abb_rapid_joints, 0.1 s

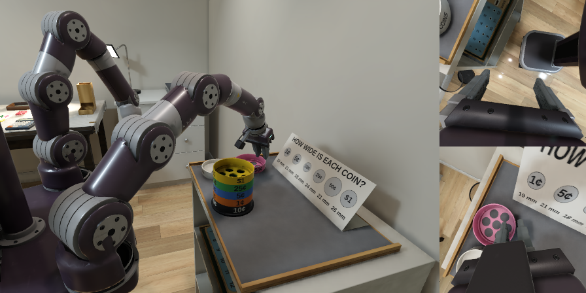R joints -17 50 2 62 0 38 0, 667 -5 88, 44 13 -89, 29 -96 0, 22. L joints 24 0 19 130 29 41 40, 299 216 68, 3 -34 -94, -100 3 -5, 94. Torso joints 553. Camera 21 -601 486, 55 73 -40, 80 -60 1
T_ROB_R: MoveAbsJ [-16.9,49.9,2.1,62.5,-0.1,37.9,0.0], vmax, fine, tool0;
T_ROB_R: g_MoveTo 21.8;
T_ROB_L: MoveAbsJ [23.9,-0.4,19.1,130.5,29.5,41.1,39.6], vmax, fine, tool0;
T_ROB_L: g_MoveTo 94.0;
Set_torso [552.6];

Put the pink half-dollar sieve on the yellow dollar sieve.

T_ROB_R: MoveAbsJ [-16.9,50.4,3.0,62.9,-0.2,35.2,-0.2], vmax, fine, tool0;
T_ROB_L: MoveAbsJ [24.0,-0.4,19.1,130.5,29.5,41.2,39.6], vmax, fine, tool0;
